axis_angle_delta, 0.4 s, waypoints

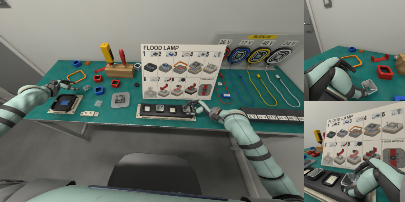R 415 -158 57, 1 79 -62, 100 1 2, 22, tips 13 16 104, 13 63 105, 6 38 53. L 526 509 69, 50 -49 -72, -70 -72 0, 34, tips 13 -8 105, 13 -71 106, 5 -37 63. Base. Camera 145 6 533, 54 5 -84, 7 -100 -1

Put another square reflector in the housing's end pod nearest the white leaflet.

right position: 0.1 0.0 -0.6; gripper: 0.7; thumb: 0.1 1.4 -0.2; index: 0.1 -1.4 -0.3; middle: 0.0 0.0 0.0
left position: 0.0 0.0 0.0; gripper: 3.4; thumb: 0.0 0.0 0.0; index: 0.0 0.0 0.0; middle: 0.0 0.0 0.0
base: 0.0 0.0 0.0
